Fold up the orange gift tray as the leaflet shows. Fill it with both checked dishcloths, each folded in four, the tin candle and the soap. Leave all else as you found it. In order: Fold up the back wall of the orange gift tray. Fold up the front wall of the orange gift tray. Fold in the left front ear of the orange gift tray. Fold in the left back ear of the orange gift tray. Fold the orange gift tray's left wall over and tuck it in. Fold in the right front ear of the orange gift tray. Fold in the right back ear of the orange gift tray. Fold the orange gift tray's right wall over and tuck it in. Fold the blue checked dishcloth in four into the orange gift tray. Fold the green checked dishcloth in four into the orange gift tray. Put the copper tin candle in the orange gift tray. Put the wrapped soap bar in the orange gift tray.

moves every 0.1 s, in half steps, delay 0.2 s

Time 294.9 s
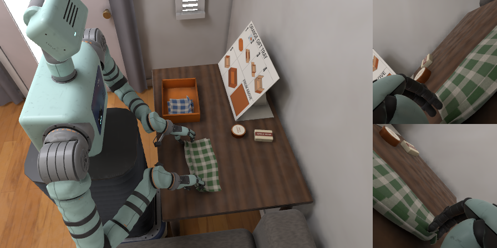C553 R505759369526596503596473513033t512518604i518564605m504564605e431719302 L499759424527596503404527489029t513481604i518440605m503440605e420724481

R500478504498482510500t500497500i500503500m500502500 L504478497500516509500t500502500
R500476504498484510500 L504476495500516509500t500503500i500497500m500497500
R500476504498486508500t501497500 L506476496500516509500
R499478506498488508500i500499500m500499500 L506478496498514508500t500503500i500497500m500497500
R500480504499488506500i500498500 L504480495499510506500
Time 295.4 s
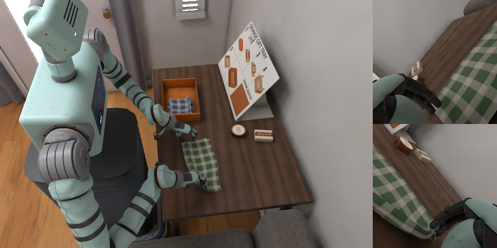C553 R505755370519598505595481526041t512514604i518568605m503568605e438714297 L499755424519598500402519502036t512485604i518437605m503436605e425722485

R500486504t500499500 L501486498500506504500
R499494502499498502500
hold
R498496499
hold
